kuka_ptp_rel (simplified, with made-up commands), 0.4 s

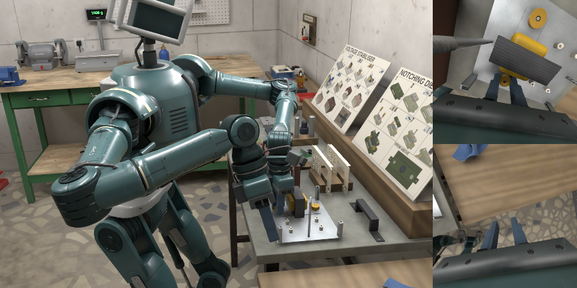R joints 80 74 -68 118 -104 93 22, 444 -354 1052, 33 -11 -94, 31 -93 21, 27. L joints 81 18 -99 102 -100 80 120, 389 13 879, -1 0 -100, 57 -82 0, 22. Torso joints 417. Base. Camera 576 -1028 1524, -31 87 -38, 95 32 -4

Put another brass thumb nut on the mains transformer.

L: PTP_REL {A1 1.75, A2 -0.17, A3 -2.02, A4 0.30, A5 0.92, A6 -1.83, A7 -48.76}
L: GRIP(15.6)
